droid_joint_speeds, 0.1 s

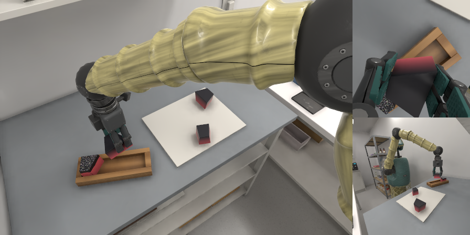R joints 150 -11 30 92 -7 -57 107, 696 137 990, 1 0 -100, -95 -32 0, 53. Torso joints 483. Camera 247 110 1568, 60 -22 -76, -37 -93 -2

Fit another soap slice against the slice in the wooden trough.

[-0.07, -0.02, 0.20, -0.05, -0.20, -0.03, 1.20, 0.61, 0.003]
